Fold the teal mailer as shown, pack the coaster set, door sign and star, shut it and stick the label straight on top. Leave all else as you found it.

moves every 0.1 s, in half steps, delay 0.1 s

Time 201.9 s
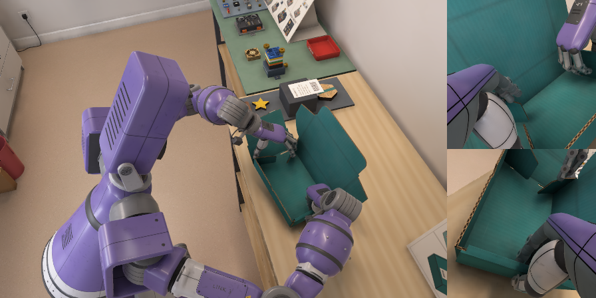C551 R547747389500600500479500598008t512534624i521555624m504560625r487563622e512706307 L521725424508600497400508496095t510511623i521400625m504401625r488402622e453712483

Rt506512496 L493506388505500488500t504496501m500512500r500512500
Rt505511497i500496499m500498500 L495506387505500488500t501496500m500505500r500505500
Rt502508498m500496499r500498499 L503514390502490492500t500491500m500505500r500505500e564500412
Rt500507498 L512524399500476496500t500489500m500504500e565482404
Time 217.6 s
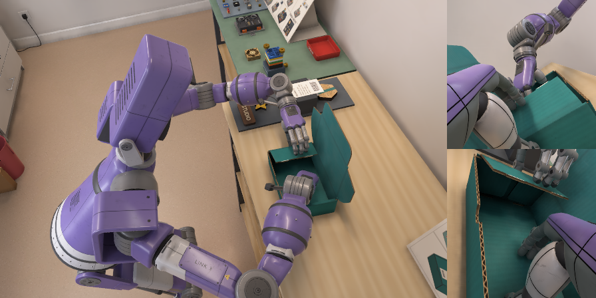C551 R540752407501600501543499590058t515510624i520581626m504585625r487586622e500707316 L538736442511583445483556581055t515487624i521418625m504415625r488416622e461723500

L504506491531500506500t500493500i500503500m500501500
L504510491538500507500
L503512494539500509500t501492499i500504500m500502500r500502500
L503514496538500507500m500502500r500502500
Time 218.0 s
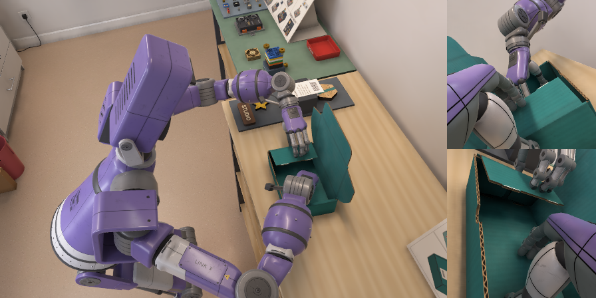C551 R540752407501600501543499590058t515510624i520581626m504585625r487586622e500707316 L538737442508591460482540590053t515486625i521420625m504417625r488421622e464719500

L503518496538500507500t500493500i500505500m500503500r500503500
L503524496536500508500t500494500i500505500r500503500e524470490
L503530496534500509500t500493499i500506499m500503499r500503500
L502534499526500507500t501492499i500506499m500504500r500503500
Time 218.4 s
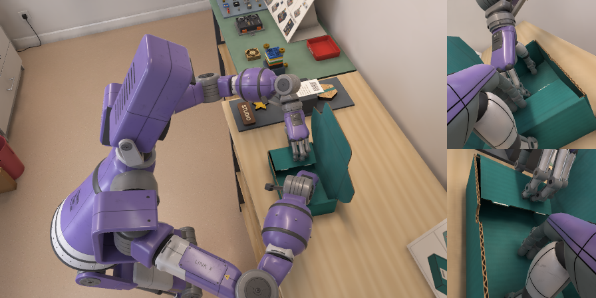C551 R540752407501600501543499590058t515510624i520581626m504585625r487586622e500707316 L538741442503599487480514597045t515481624i521422626m504419625r488424622e469713498

L501534502515500503500t500494499r500503500
L499532503507500501500
L499524503t500494499i500502500m500502500r500502500
L500514504t501493499i500503500
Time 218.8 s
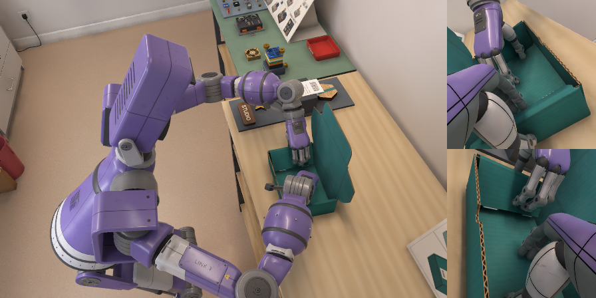C551 R540752407501600501543499590058t515510624i520581626m504585625r487586622e500707316 L538747443500600500480500598037t515477624i521427625m504423625r488427622e471712496

L501506506t501493499i500504500m500503500r500502499
L499504507t501492499i500505500r500502499
L499502507t501492498i499506499m500503499
L499500507t500491498i499507499m500503499
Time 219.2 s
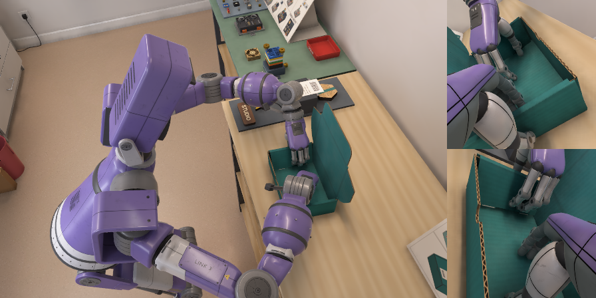C551 R540752407501600501543499590058t515510624i520582626m504585625r487586622e500707316 L538748444500600501480499598031t515473623i521429625m504426625r488429621e470712497

L500498509t501491498i500508498m500504499r500502500
L499496507t501492499i500509499r500501500
L501496506t501491498i500509498m500503500r500501500
L500496504t501491498i500511498m500503500r500501500
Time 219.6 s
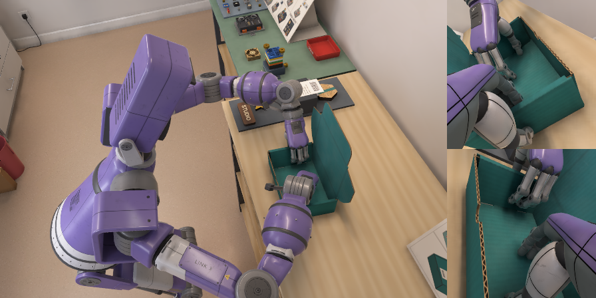C551 R540752407501600501543499590058t515510624i520582626m504585625r487586622e500707316 L537748445500600500480500598023t515468622i521431625m504429624r488430621e470712497

Lt501489497i499513497m500505499r500502500
Lt501488497i499513497m500505499
Lt501486496i499515496m500506499r500502500
Lt501485495i500515496r500502500
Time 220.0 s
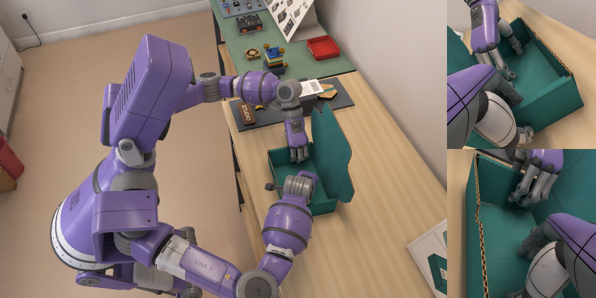C551 R540752407501600501543499590058t515510624i521582626m504585625r487586622e500707316 L537748445500600500480500598020t515466623i521433625m504431624r488431621e469712498

Lt501483494i500516495m500507498r500503499
Lt502482494i500517495
Lt502481493i499518495m500507498
Lt502479492i499518494m500507498
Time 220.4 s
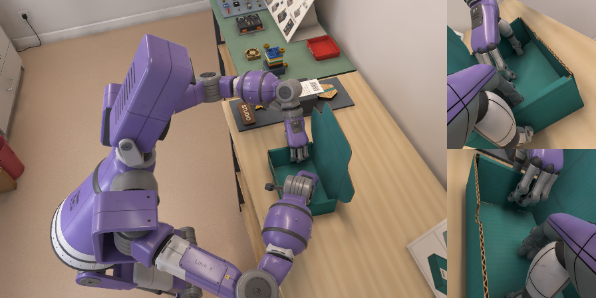C551 R540752407501600501543499590058t515510624i521582626m504585625r487586622e500707316 L537748445500600500480500598018t515466623i522434625m504432625r488433621e469712498

Lt502478492i499519494m500508498
Lt502477491m500508497
Lt502476490i499520493r500502500
hold
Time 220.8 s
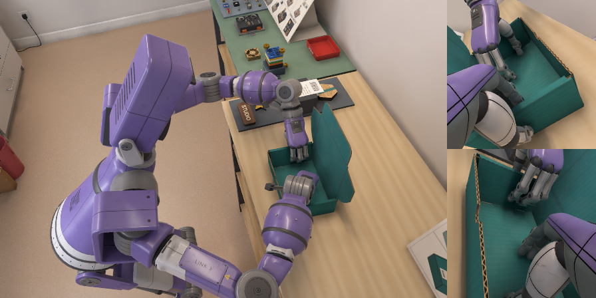C551 R540752407501600501543499590058t515510624i521582626m504585625r487586622e500707316 L537748445500600500480500598017t515466623i521434626m504433625r488433621e469712498

Lt502475490i499520493m500509497r500502500
Lr500503500
hold
Lt502477490m501505498r500502500
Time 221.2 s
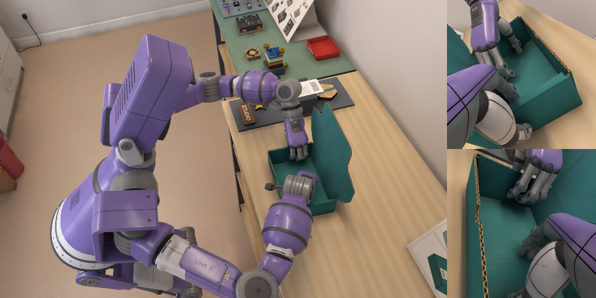C551 R540752407501600501543499590058t515510624i520581626m504585625r487586622e500707316 L537748446500600500480500598008t515462623i521440624m504438623r488435621e469712498

Li499514495r500503500
L502496495497500499500t503477490m500504499
L503496496490500498500
L501494497485502497500t503476489i499514494m500504499r500502499
L500494500482502496500r500503499
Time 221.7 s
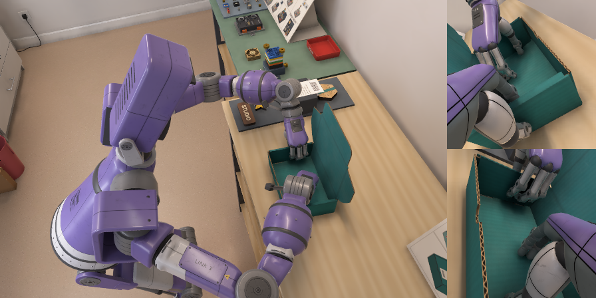C551 R540752407501600501543499590058t515510624i520581626m504585625r487586622e500707316 L537748446500600498479502598004t515461623i521443624m504441623r488439621e469713498

L502492499482500496500r500502500
L501494497487500498500
hold
Li498515494m500505498r501503499
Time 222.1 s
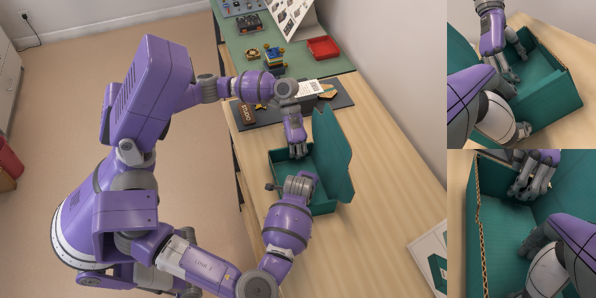C551 R540752407501600501543498590058t515509624i520581626m504585625r487586622e500707316 L537748446503599487480513597004t515461623i522443625m504441623r487440621e466715499

L502494495500500500500
L502494495508500502500
L502496492517500502500
L502496492518500504500
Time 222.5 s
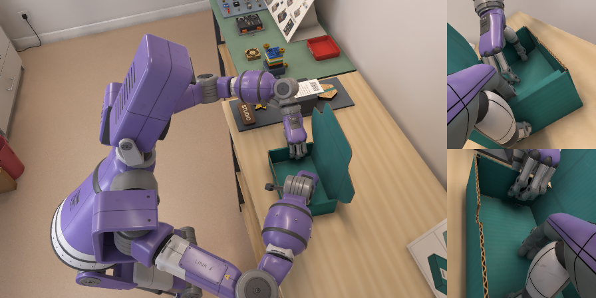C551 R540752407501600501543498590058t515509624i520581626m504585625r487586622e500707316 L537748446502599488480512597004t515461623i520442625m504441623r488440621e467715499

L503496494514500504500
L503496496507500501500
L503496496
hold
